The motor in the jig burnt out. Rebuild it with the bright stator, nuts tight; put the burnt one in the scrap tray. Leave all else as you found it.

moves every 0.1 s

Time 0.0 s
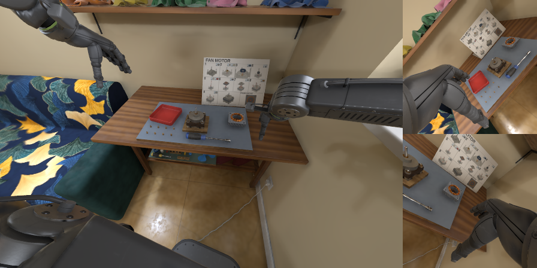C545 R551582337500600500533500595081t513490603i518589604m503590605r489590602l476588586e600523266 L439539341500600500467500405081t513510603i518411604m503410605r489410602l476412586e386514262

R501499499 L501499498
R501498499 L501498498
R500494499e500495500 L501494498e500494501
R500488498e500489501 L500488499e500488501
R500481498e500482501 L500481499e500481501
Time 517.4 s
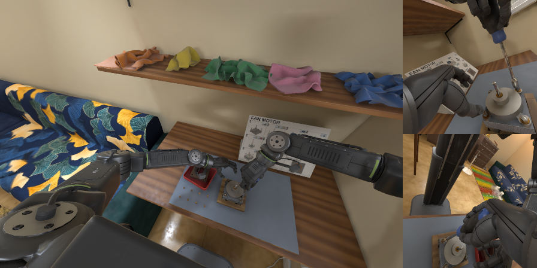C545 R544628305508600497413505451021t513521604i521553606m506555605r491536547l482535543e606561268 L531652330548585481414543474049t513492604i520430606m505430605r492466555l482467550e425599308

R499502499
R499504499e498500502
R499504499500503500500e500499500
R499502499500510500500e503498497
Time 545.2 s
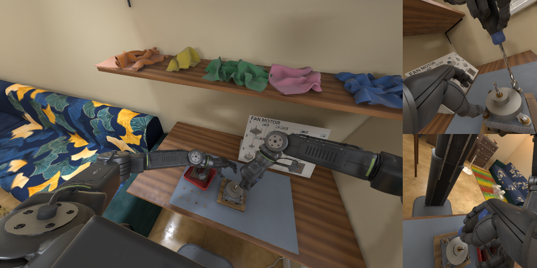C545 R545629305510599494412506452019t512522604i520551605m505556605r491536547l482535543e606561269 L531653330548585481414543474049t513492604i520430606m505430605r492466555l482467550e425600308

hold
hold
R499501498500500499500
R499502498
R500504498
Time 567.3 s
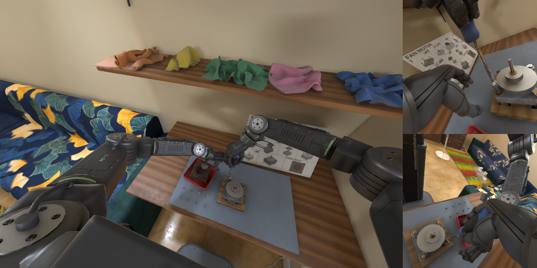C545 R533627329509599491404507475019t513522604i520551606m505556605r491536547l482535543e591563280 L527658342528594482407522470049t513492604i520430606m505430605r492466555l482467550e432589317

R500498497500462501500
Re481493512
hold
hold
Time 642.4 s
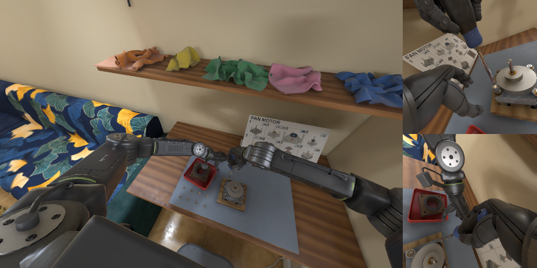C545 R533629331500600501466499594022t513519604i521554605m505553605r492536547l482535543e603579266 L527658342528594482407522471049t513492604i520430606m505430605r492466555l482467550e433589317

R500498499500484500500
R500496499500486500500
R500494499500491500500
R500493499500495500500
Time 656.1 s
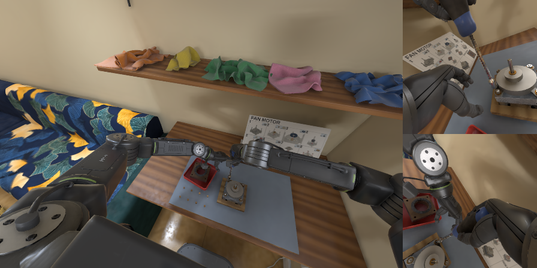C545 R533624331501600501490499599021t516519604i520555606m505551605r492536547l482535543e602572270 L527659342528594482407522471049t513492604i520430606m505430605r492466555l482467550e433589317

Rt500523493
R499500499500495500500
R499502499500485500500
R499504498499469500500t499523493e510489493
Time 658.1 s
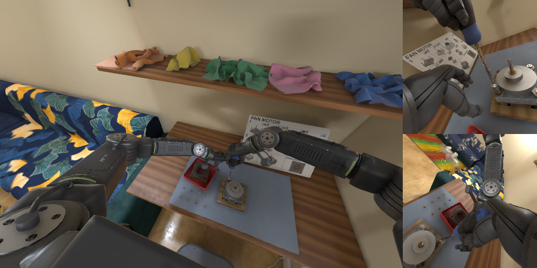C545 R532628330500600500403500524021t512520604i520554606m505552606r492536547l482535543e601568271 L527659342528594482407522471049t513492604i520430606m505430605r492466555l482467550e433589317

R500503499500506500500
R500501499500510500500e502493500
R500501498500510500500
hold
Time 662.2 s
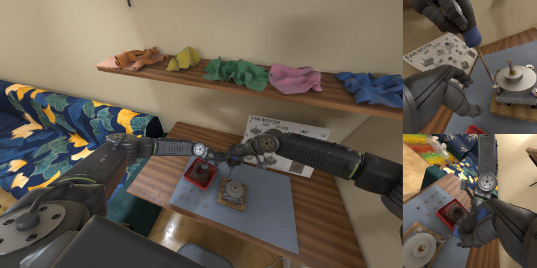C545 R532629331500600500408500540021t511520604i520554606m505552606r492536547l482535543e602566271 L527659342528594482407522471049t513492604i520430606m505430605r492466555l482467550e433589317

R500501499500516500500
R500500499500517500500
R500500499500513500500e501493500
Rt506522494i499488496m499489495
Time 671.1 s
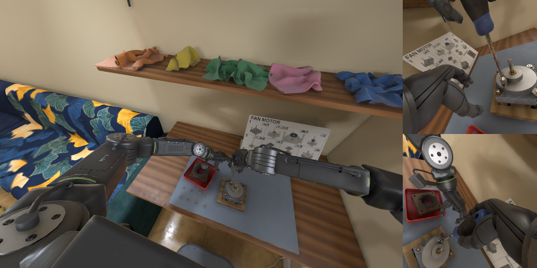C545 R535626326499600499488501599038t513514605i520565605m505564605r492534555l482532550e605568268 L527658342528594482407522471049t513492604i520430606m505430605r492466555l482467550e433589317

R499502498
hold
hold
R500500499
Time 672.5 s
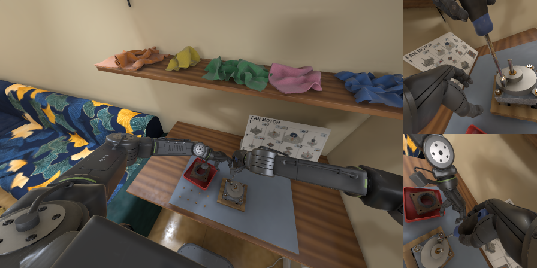C545 R535627325500600500488500599026t513518604i520557605m505556605r492534556l482532550e605569268 L527658342528594482407522471049t513492604i520430606m505430605r492466555l482467550e433589317

Ri500496500
Rt500501500i500501500m500499500
Rt500506499i500499499m500496499r500500499l500501499
Rt501512498i499496498m500493498r500500497l500500498
Rt501514497i499493498m500494498l501500498
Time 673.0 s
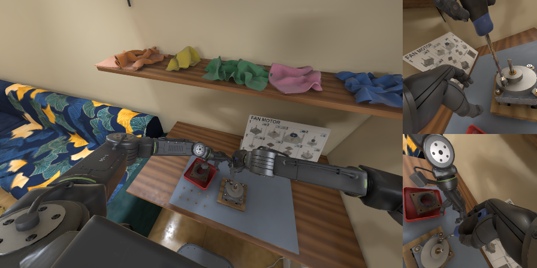C545 R535627325500600500488500599024t513519604i520556605m505556605r492534555l482533550e605569268 L527658342528594482407522471049t513492604i520430606m505430605r492466555l482467550e433589317

Rl501500498
Rm500494498r500500498l501500498
Rr500500498l500500498
Rr500500498l500500498
Rr500500498l500500498
hold
Rm499494498r500500498l500500498
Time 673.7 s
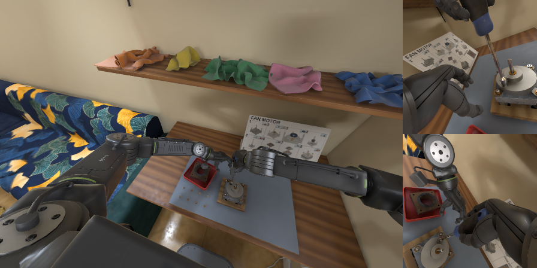C545 R535627325500600500488500599023t513520604i520555605m506555605r492534550l483533545e605569268 L527658342528594482407522471049t513492604i520430606m505430605r492466555l482467550e433589317

R500498499
R500494499
R499489499500499500500t501510498m500495499r499501498l500501499e500491502
R497487499500496500500i499495499
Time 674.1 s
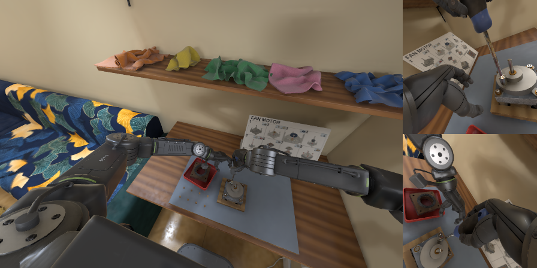C545 R535625325500600500487500599023t513520604i520555605m505555605r492534548l482533544e605568268 L527658342528594482407522471049t513492604i520430606m505430605r492466555l482467550e433589317

R494488498500490500500 L500499497500500499500
R488491498500478500500r500501499l500501499 L498496489499498496500
R483495498499467499500 L496493479498496492500
R481497497500459499500t500510498m500496498r500501499e498485504 L495491472497495489500
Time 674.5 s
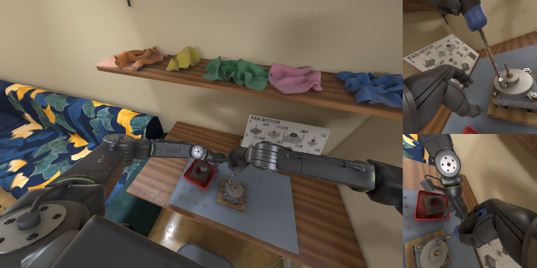C545 R531623325501600500463501593023t513519604i520556605m505555605r492535547l482534543e605565268 L527657338533593482409526468049t513492604i520430606m505430605r492466555l482467550e430590316

R482498496500456500500r500501500l500501500e497483505 L495491471497495489500
R486498491500453500500e500479503 L497494479498496492500
R491498487500450501500e500482502 L499496487
R495499484500446501500e500492501 L500498494
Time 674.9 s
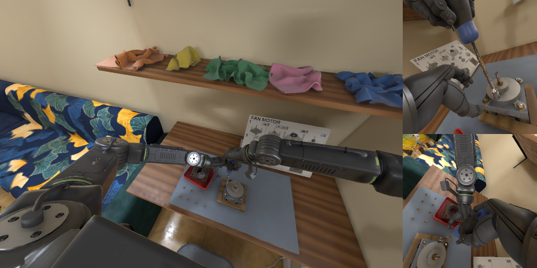C545 R527622322503600500421502561023t512520604i520556605m505555605r492536547l482535543e605558269 L526655332542589482413533464049t513492604i520430606m505430605r492466555l482467550e425590314

R497498482500442501500
R497498480499440501500
R496498478499438501500
R495498479499441501500
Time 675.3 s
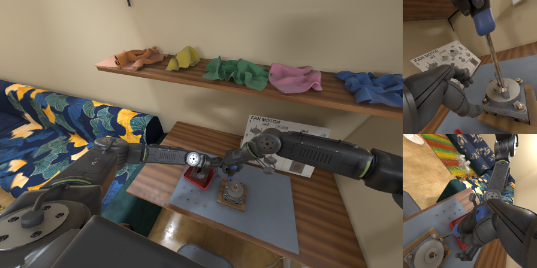C545 R526622316503600501400503500021t512521604i520556605m505553604r492536547l482535543e603561271 L526655332542589482413533463049t513492604i520430606m505430605r492466555l482467550e424590314

R496499480499446502500e480515516
R496502485499458501500e481510515
R498505489499470501500e485507512
R499511493499483500500e489508508
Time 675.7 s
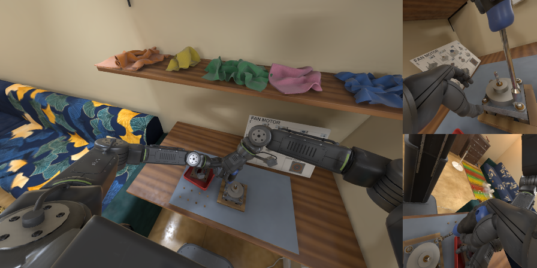C545 R525624312501600502410501456021t512521604i520556605m505553604r492536547l482535543e598565275 L526656332542589481413533464049t513492604i520430606m505430605r492466555l482467550e424591313

R500514497e492509505
R499512498e494508503
Ri499494498m500499500e496505502
R500502499
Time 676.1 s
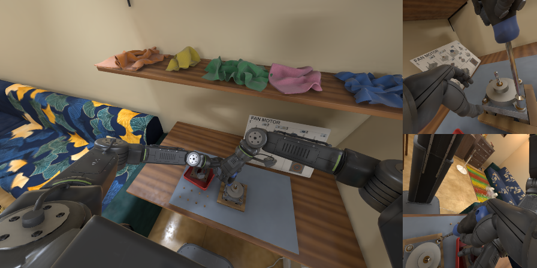C545 R525628312501600501412501452022t512521604i520556605m505553604r492536547l482535543e596568276 L526656332542589481413533464049t513492604i520430606m505430605r492466555l482467550e424591313

hold
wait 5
R501499498
hold
hold
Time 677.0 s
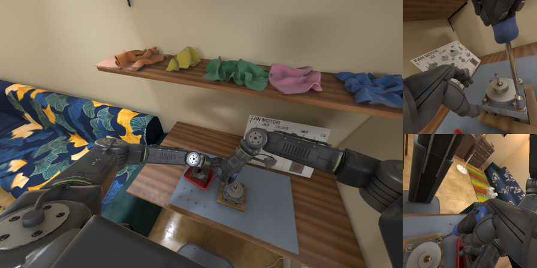C545 R526628312501600501412501452022t512521604i519556605m505553604r492536547l482535543e597568276 L526656332542589481413533464049t513492604i520430606m505430605r492466555l482467550e424591313

hold
R500501499501500499500t502511497i499492498m500498499
R500502499t503518495i499489497m500494498
R500504499t503520494i499488497m500493498
R500505499501501499500t503521494i499486496m500493498
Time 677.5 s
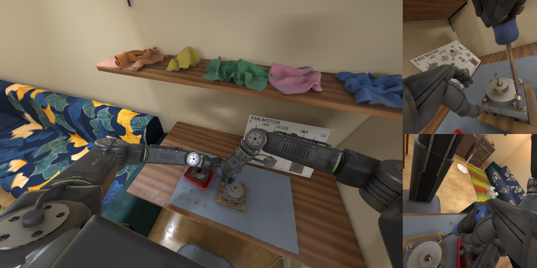C545 R526628312502600502412503452020t512522604i520556605m505552604r492536547l482535543e597568276 L526656332542589481413533464049t513492604i520430606m505430605r492466555l482467550e424591313

R500504499500506499500
R500502499500513500500
R501502499500518500500t503521493
R501502500500520500500e511498491
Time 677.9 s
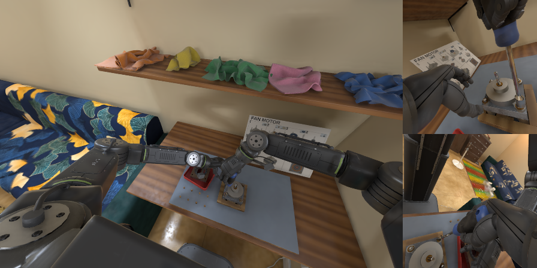C545 R526629312503600502408503462018t512522604i521555605m505550604r492536547l482535543e598568275 L526656332542589481413533464049t513492604i520430606m505430605r492466555l482467550e424591314

R501502499500515500500
hold
Rt504520493i497485495
hold
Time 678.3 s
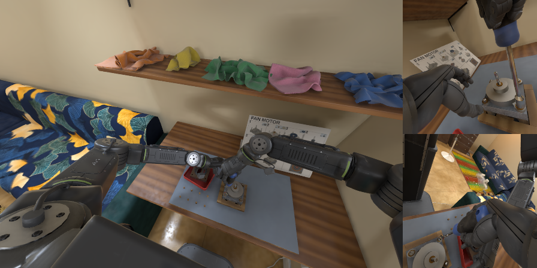C545 R526629312503600502404503474018t512522604i521556605m505550604r492536547l482535543e600567273 L526656332542589481413533464049t513492604i520430606m505430605r492466555l482467550e424591314

hold
R501502499500506500500
R501502500500512500500
R500502499500517500500
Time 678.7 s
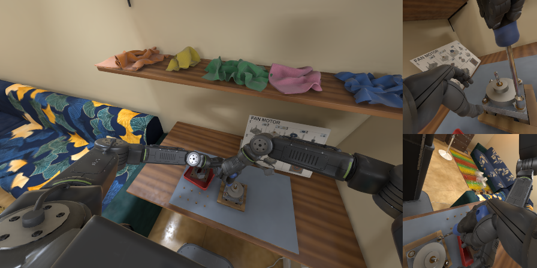C545 R526629313503600502402503479018t512522604i521556605m505550604r492536547l482535543e601567272 L526656332542589481413533464049t513492604i520430606m505430605r492466555l482467550e424591314

R499501498500518500500e507494495
R500501498500519500500
R501501499500518501500
R501501499500513501500t505521493m500497499
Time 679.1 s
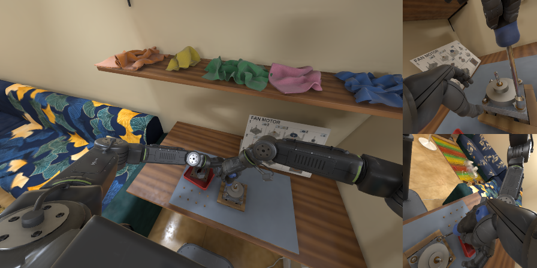C545 R526629313503600501400503499018t512522604i521556605m505550604r492536547l482535543e603565271 L526655332542589481413533464049t513492604i520430606m505430605r492466555l482467550e424591314

hold
hold
hold
hold
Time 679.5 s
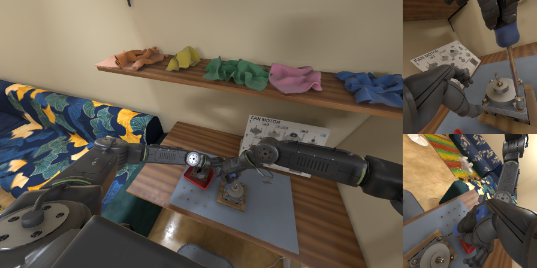C545 R526629313503600501400503505018t513522604i521556605m505550604r492536547l482535543e604564270 L526655332542589481413533464049t513492604i520430606m505430605r492466555l482467550e424591314

R500502499500501500500
R500502499500506500500
R499501499500512500500
R500501498500516500500
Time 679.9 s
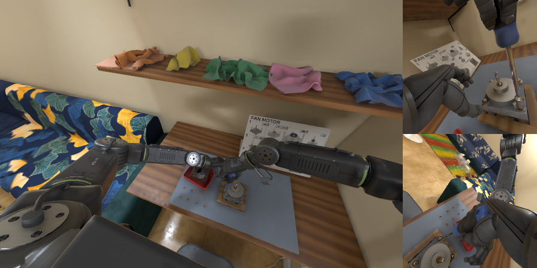C545 R526629313503600501401503513018t513522604i521556605m505550604r492536547l482535543e604564270 L526655332542589481413533464049t513492604i520430606m505430605r492466555l482467550e424591314

R502501498500518500500
R501501498500518500500e505493496
R501501499500518501500
R500501499500513501500t505521493i496484494
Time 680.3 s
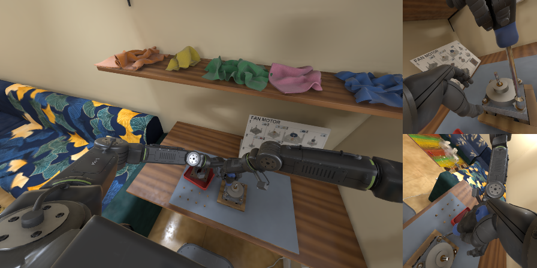C545 R526628313503600501405503532018t513522604i521556605m505550604r492536547l482535543e606561268 L526655332542589481413533464049t513492604i520430606m505430605r492466555l482467550e424591314

hold
hold
hold
hold
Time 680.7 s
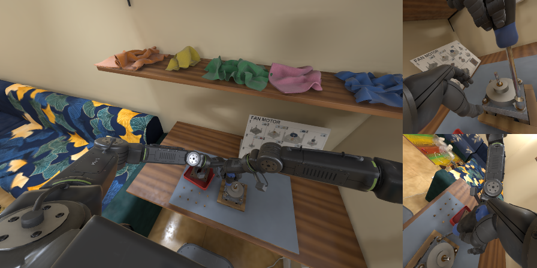C545 R526628313503600501407502536018t514522604i519556605m505550604r492536547l482535543e606561268 L526655332542589481413533464049t513492604i520430606m505430605r492466555l482467550e424591314

R500501498499506500500
R500501498499512500500t503521493i499484495m500498500
R500501499500517500500
R500501500500518500500
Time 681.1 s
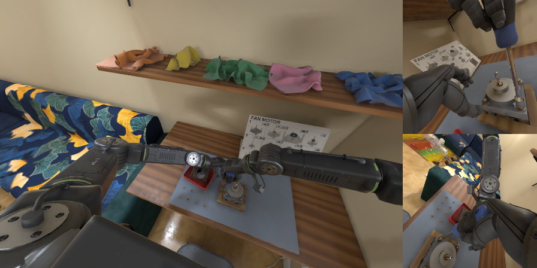C545 R526628313503600500411503545018t514522604i520556605m505550604r492536547l482535543e607561268 L526655332542589481413533464049t513492604i520430606m505430605r492466555l482467550e424591314

R500501500500519500500
R500501499500518500500e501506498
R500501499500514500500
hold
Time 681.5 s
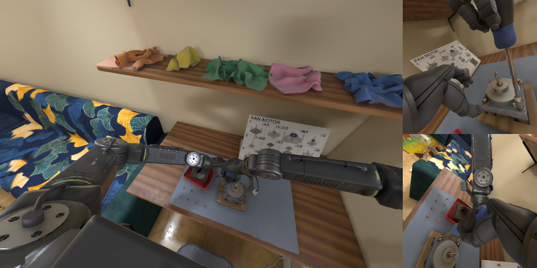C545 R526629313503600499422503562018t513522604i521556605m505550605r492536547l482535543e607563267 L526655332542589481413533464049t513492604i520430606m505430605r492466555l482467550e424591314

hold
hold
hold
hold
R500501499500506500500
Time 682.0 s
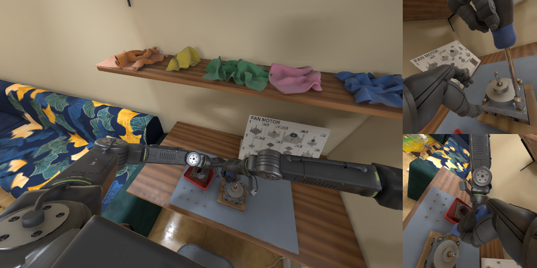C545 R526629313503600499423503563018t513522604i521556605m505550605r492536547l482535543e607563267 L526655332542589481413533464049t513492604i520430606m505430605r492466555l482467550e424591314

R501501499500511500500
R500501498500516500500
R499501498500518500500
R500501498501519501500
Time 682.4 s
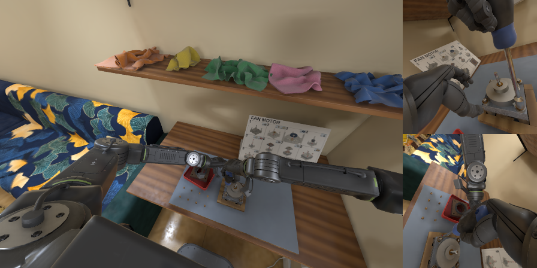C545 R526629313503600498434503575018t513522604i521556605m505550605r492536547l482535543e607566266 L526655332542589481413533464049t513492604i520430606m505430605r492466555l482467550e424591314

R500501499501518501500
R501501499500513500500
R501501499500508500500
hold
